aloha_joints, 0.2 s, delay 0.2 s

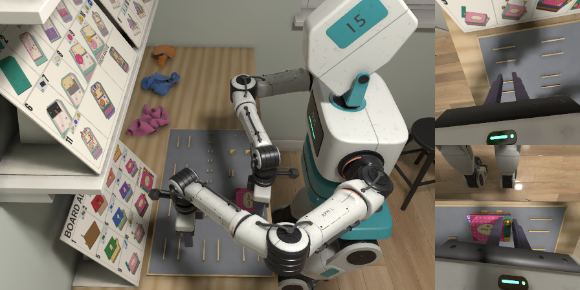R joints 88 -11 -91 94 88 -90 113, 294 132 860, 1 0 -100, 13 99 0, 27. L joints 104 44 -108 91 100 -82 -135, 507 246 883, 0 0 -100, 1 -100 0, 27. Torso joints 306. Base. Camera 417 828 1863, 1 -70 -71, -100 -2 1
[1.810, 0.764, -1.880, 1.581, 1.746, -1.427, -2.356, 0.21, 1.543, -0.191, -1.587, 1.641, 1.536, -1.563, 1.964, 0.21, 0.306, 0.000, 0.000, 0.000]

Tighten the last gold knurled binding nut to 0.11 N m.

[1.804, 0.763, -1.882, 1.580, 1.742, -1.420, -2.356, 0.21, 1.537, -0.190, -1.595, 1.636, 1.534, -1.554, 0.999, 0.21, 0.310, 0.000, 0.000, 0.000]
